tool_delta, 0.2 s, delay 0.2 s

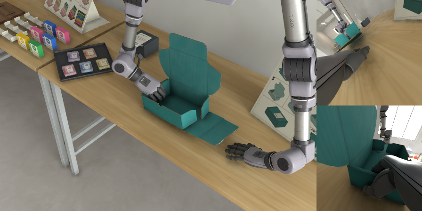R 17 1067 1260, 45 87 22, 69 -17 -70, 4, tips 15 34 124, 21 53 126, 5 53 124, -11 53 122, -29 52 109. L 350 1121 894, -11 98 13, 65 18 -74, 30, tips 55 -104 74, 30 -144 97, 5 -154 102, -20 -145 98, -44 -121 87. Base. Camera 1915, 0 67 74, 100 0 0

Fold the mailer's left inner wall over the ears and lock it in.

R501498508500504501496t502520493i499488495m500497499r500497499l499498500 L500473504500500500501t500500500i500500500m500500499r500500500l500498497 B500500500
